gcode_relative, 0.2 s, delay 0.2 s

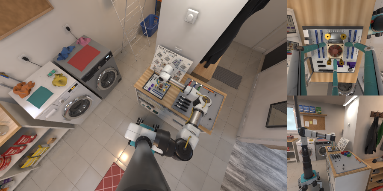R 575 9 86, 2 -1 -100, -73 68 -2, 77, tips 0 -45 199, 39 22 199, -39 23 199. Base. Camera 37 15 1065, 33 14 -93, 37 -93 0

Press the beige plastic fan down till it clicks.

G91 G1 X-0.1 Y2.0 Z-0.9 A0.5 B0.2 C0.0 S52.2
M100 (thumb) 0.0 7.7 0.0
M100 (index) -6.3 -3.8 0.1
M100 (middle) 6.1 -3.6 0.0
